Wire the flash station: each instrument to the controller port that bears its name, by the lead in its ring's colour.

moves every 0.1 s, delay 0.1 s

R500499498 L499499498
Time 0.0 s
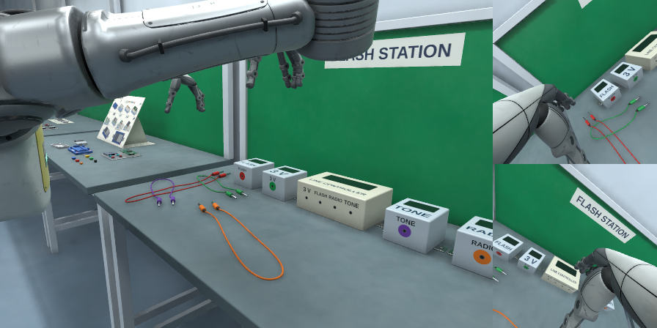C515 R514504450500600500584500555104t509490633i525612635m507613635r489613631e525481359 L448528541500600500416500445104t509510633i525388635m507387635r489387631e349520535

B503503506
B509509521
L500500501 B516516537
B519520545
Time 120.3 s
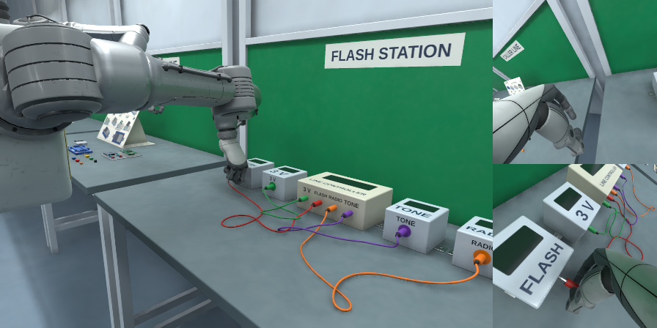C515 R488586527473588538556547432000t518541621i519563622m507548568r489546560e491509442 L424532545505600498484499401009t517467622i518431624m507453580r489457571e332469535

R510498507t503533481
R512499508t503533481
R511499507t503532481i508466475
R513499507t504532481i508466476
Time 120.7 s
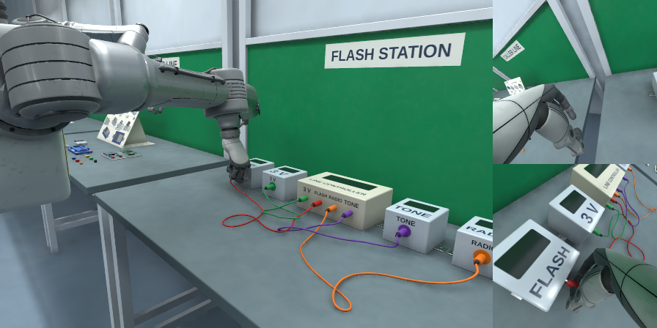C515 R490586530473588538556547432000t519543620i519565622m507548568r489546560e487511444 L423532545505600499484499401009t517467622i518431624m507453580r489457571e332469535

R510500506t504532481
R507500503t504532481
R506499502501500500500t504532481
Rt504532481
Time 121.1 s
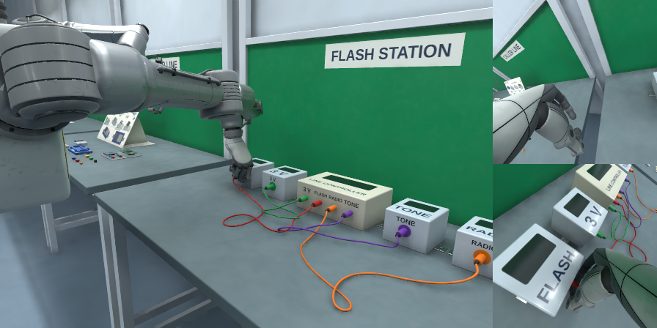C515 R492586531473588539556547432000t519543620i519565622m507548568r489546560e484512446 L423532545505600499484499401009t517467622i518431624m507453580r489457571e332469536

R506500502t504532481
Rt504532481
Rt504532481
R504500501t504532481
R501500498t504532481
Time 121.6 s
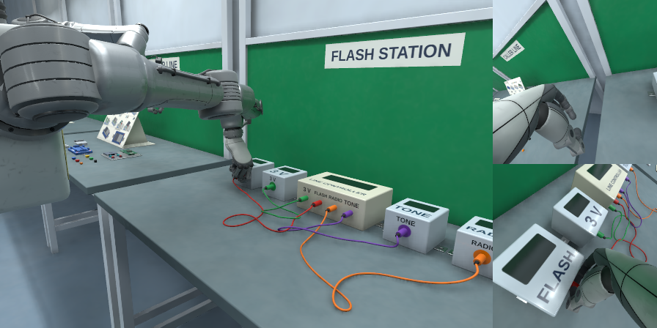C515 R492586531473588539556547432000t519543620i519565622m507548568r489546560e484512446 L423532545505600499484499401009t517467622i518431624m507453580r489457571e332469536

R500500497t504532481
R500500497t504532481
Rt504532481
Rt504532481
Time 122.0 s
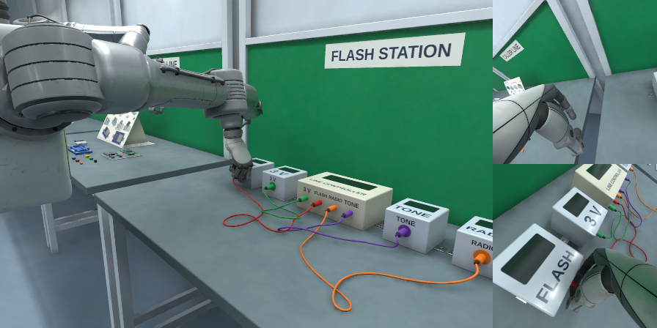C515 R492586531474588539556547432000t519543620i519565622m507548568r489546560e486511445 L424532545505600498484499401009t517467622i518431624m507453580r489457571e332469536

Rt504532481
Rt502517492i504480490
Rt500501500i500499500
Rt500499500i500501500
R500500499
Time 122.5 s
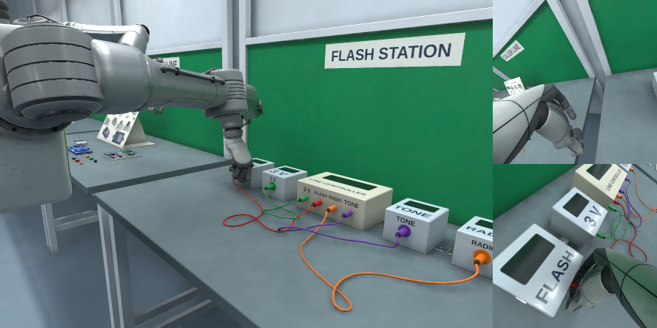C515 R492586531473588539556547432000t518541621i519565623m507548568r489546560e487511445 L424532545505600498484499401009t517467622i518431624m507453580r489457571e332469536

Ri500501500
Rt500500499
Rt500499500i500502500
Rt500498500
hold
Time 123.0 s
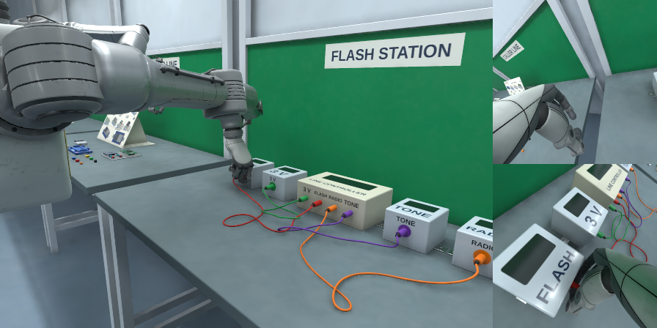C515 R492586531473588539556547432003t518539621i518568623m507548568r489546560e486511445 L424532545505600498484499401009t517467622i518431624m507453580r489457571e332469535

Ri500500499
R499494495i500498500
R497485491t500499500m500499502r500499502
R492475485t500496501i500500501m500499506r500499505
R484469480r500499506
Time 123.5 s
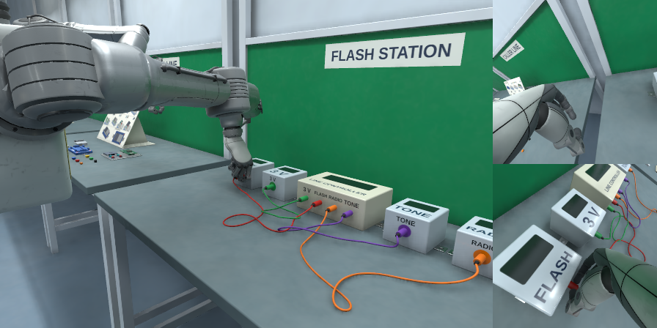C515 R491584530474588539556547432004t518538621i518567623m507548568r489546560e489509443 L423532545505600498484499401009t517467622i518431624m507453580r489457571e332469535

R477468477t499496501m499500507r500499506
R471469477m499500506r500499505
R471474479r500499504
R475479482r500499503 L500499499
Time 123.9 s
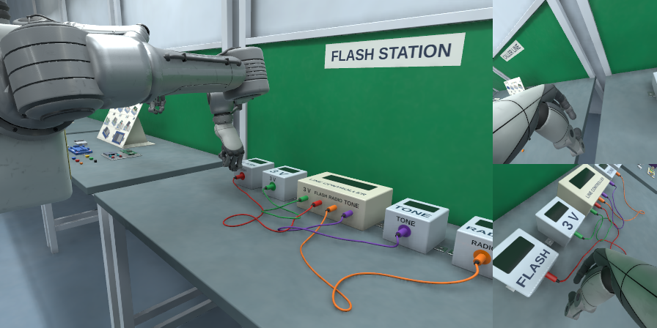C515 R483572522474588540556547432008t517534622i518568623m507547577r489544568e498499437 L424532545505600498484499401009t517467622i518431624m507453580r489457571e332469535

R482485487m500500502
R490491492
R495496496
R498498498
